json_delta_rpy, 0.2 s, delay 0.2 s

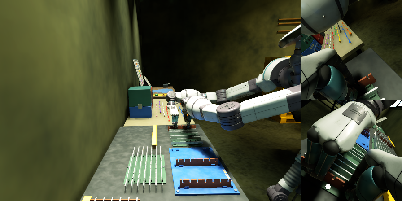R 735 -412 36, 1 7 -100, 0 100 7, 1, tips 22 43 153, 24 74 155, 9 54 93. L 633 -412 38, 1 -7 -100, 1 100 -7, 1, tips 21 -43 153, 24 -73 155, 9 -54 93. Base. Camera 869 1078 558, 3 -98 -20, -100 -3 -4

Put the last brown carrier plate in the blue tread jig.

{"right": {"position": {"x": -0.8, "y": -0.8, "z": 0.2}, "grip": 0.00, "thumb": {"thumb_x": 0.0, "thumb_y": 2.0, "thumb_z": 0.0}, "index": {"index_x": 0.0, "index_y": -3.0, "index_z": 0.0}}, "left": {"position": {"x": 0.0, "y": -0.2, "z": -1.3}, "grip": 0.00, "thumb": {"thumb_x": 0.0, "thumb_y": -2.0, "thumb_z": 0.0}, "index": {"index_x": 0.0, "index_y": 2.0, "index_z": 0.0}}}
